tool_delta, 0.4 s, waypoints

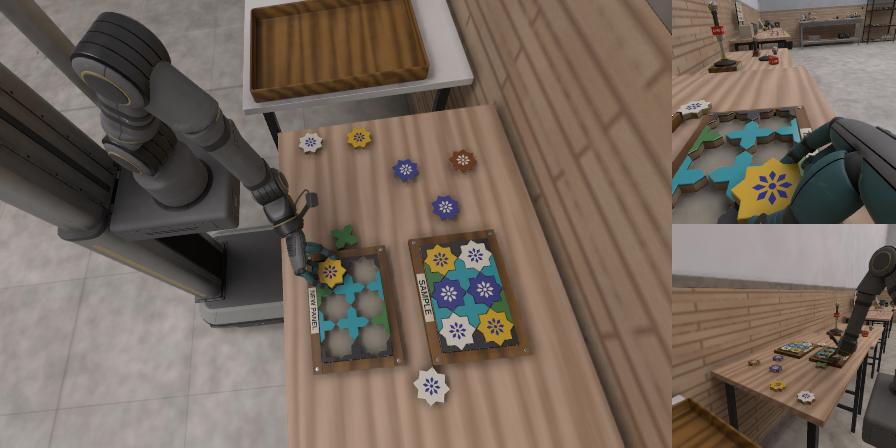R -75 691 194, 71 67 -22, -30 0 -95, 33, tips 12 8 104, 12 69 105, 6 38 53. Base. Camera 1586, -8 91 40, 100 8 0

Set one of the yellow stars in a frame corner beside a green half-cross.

R498500503499500501485t502517498i502483497m500500500
